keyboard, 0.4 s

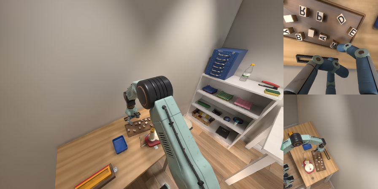R -82 635 535, 1 100 0, -99 1 -14, 36, tips 0 28 102, 21 12 146, -21 12 146. Base. Camera 706, 0 57 82, 100 0 0

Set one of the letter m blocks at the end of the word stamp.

> a6 f5 s1 q1 x1
